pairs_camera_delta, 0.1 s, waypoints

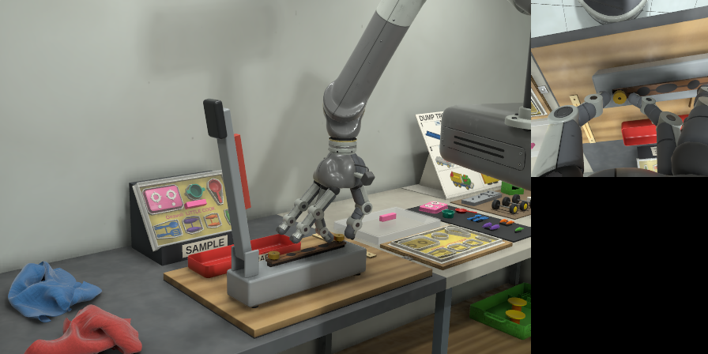R 160 117 1381, -1 97 23, -90 9 -43, 30, tips 0 -28 176, 30 124 157, 0 26 178, -30 125 157. Camera 543, 1 -97 -23

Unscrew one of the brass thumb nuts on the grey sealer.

position x=+0 y=+1 z=+0 rotation rx=+0.0 ry=-1.4 rz=-0.6 grip=-6 thumb thumb_x=+0 thumb_y=+3 thumb_z=+0 index index_x=+0 index_y=+0 index_z=+0 middle middle_x=+0 middle_y=-4 middle_z=+0 ring ring_x=+0 ring_y=+0 ring_z=+0
